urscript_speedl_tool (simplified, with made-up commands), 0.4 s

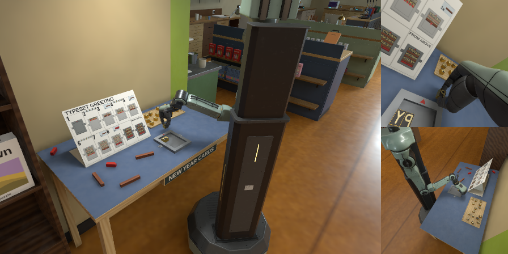R -126 764 1299, -3 100 5, -62 -6 79, 10, tips 20 35 148, 21 74 150, 8 54 76, -13 51 67. Base. Camera 835, 2 51 86, 100 -4 0

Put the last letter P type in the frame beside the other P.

speedl(in_tool([0.046, -0.157, 0.010, -0.02, 0.01, -0.28]), a=5)
rq_move(255)
set_thumb([0.000, 0.000, 0.000])
set_index([0.000, 0.000, 0.000])
set_middle([0.000, 0.000, 0.000])
set_ring([0.000, 0.000, 0.000])
set_base([0.000, 0.000, 0.000])
